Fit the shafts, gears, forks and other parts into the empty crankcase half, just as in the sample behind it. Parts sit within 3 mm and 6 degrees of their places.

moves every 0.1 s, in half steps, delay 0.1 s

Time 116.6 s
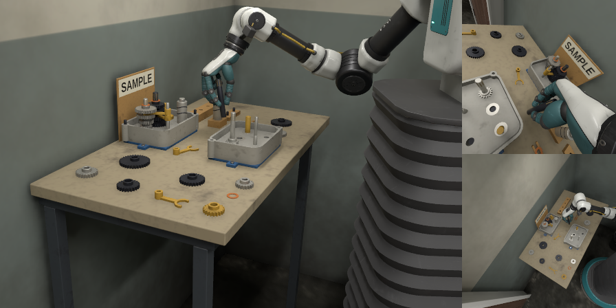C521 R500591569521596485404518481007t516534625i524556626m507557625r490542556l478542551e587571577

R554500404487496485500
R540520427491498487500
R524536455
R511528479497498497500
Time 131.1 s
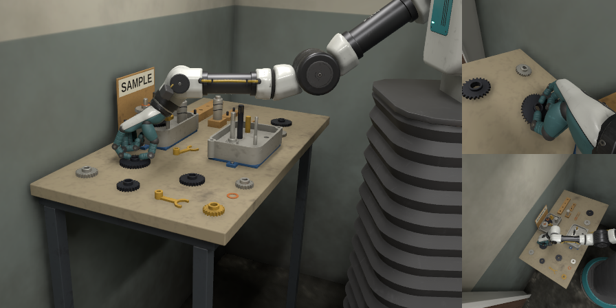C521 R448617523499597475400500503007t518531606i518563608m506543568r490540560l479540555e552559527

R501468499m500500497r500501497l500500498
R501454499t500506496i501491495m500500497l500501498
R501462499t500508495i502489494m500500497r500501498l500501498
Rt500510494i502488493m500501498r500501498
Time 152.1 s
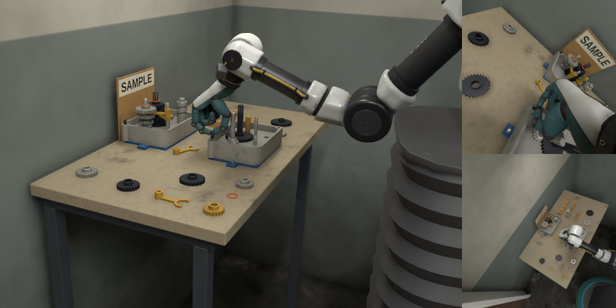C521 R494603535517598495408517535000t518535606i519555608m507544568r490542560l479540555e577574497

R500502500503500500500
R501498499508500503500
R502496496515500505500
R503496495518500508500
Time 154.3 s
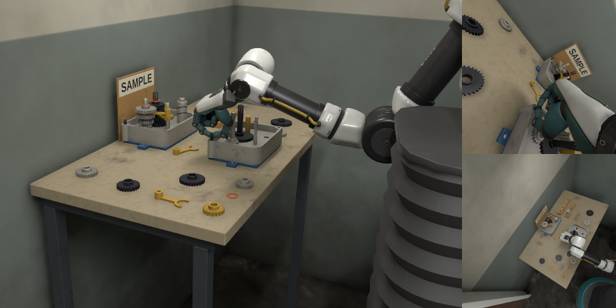C521 R494604535505597524407495537000t518536606i519555608m507544568r490542560l479540555e583581485

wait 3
Rt500501499i501498499
Rt500500501i500499500
Rt500498500i500502500
Rt500496501i499505500
Rt500495501i499505500
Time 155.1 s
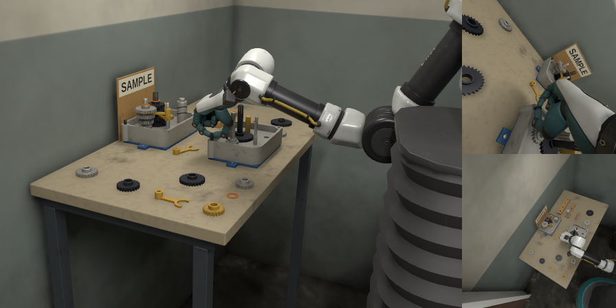C521 R494604535505597524407496537001t518534606i519556608m507544568r490542560l479540555e584581485

Rt500497500i499506500m500500501r500500501l500500501
Rt500500499m500500502r500499503l500500502
Rt500501499r500498503l500499503
Rm500500505r500499503
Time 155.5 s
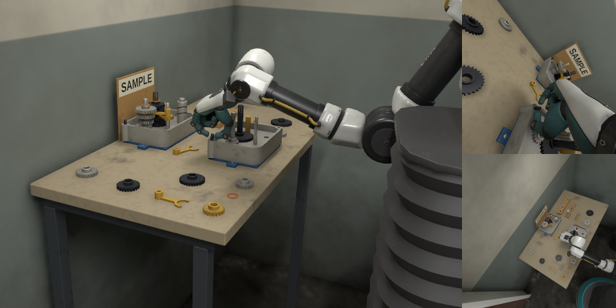C521 R494605535505597524407496537007t518531607i518562608m507544569r490541562l479540556e584581485

Rr500500502l500499502
Rr500500502l500500502
hold
Rr500500501
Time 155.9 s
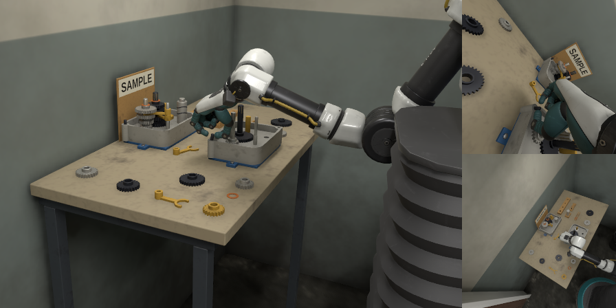C521 R494604535505597524407495537007t518532606i518563608m507544574r490540565l478539559e584581485

hold
R500490497
R502482496497500500500
R502476496487500503500
R501474499476500506500
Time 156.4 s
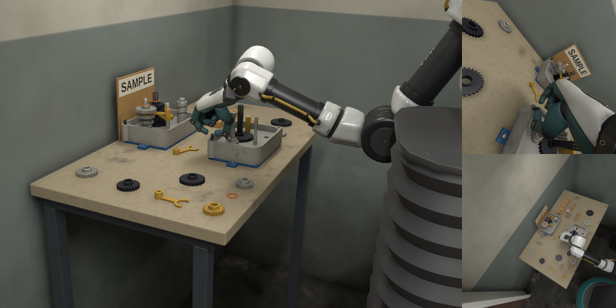C521 R494603535505597522407496537007t518532606i518563608m507544574r490540566l478539559e583581485

R503474500468500507500
R501476499468500507500
R502484496480500504500
R502492496
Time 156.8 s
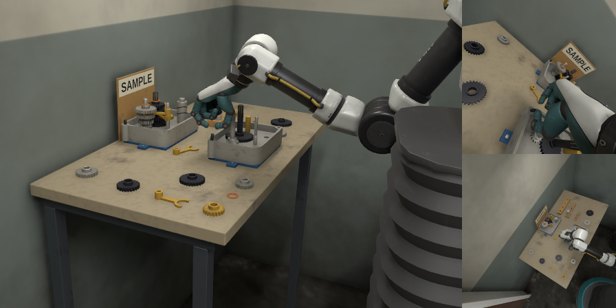C521 R494598534500600501407500538007t518532606i518563608m507544574r490540566l478539559e584579495

R502496496
hold
hold
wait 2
R501506499t500505500i501494499
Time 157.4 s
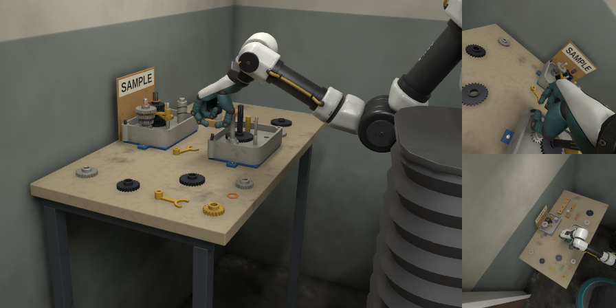C521 R494598534500600500407500538007t518532606i518563608m507544574r490540566l478539559e584579495

R503514497
R503512497i501495500
Ri501495500
R501496499500500500500i500495500
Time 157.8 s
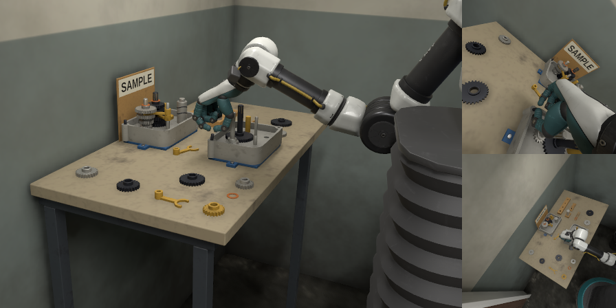C521 R494601534500600500407500538000t518537606i519557608m507544574r490540566l478539559e585579495

Rt500496500i500495500
Rt500500499i500497499
Rt501511494i502490493m500500498r500500498l501500498
R500500497t500504501i500499500m499500501r500500501l501500500
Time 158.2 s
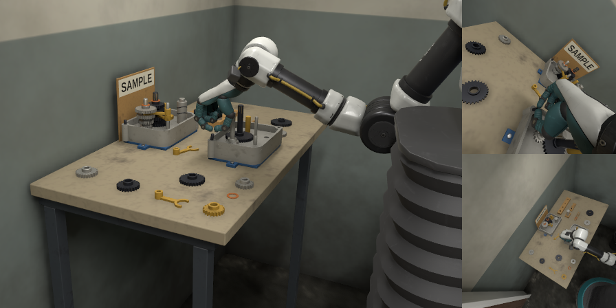C521 R494601534500600500407500538000t518538605i520550606m507544573r490540565l478539559e585579495

R500502497t500502502r500500501
R500506497t500503502i499501502
R501506499t500504500
R501506499t501508495i502492495m500500499r500500499
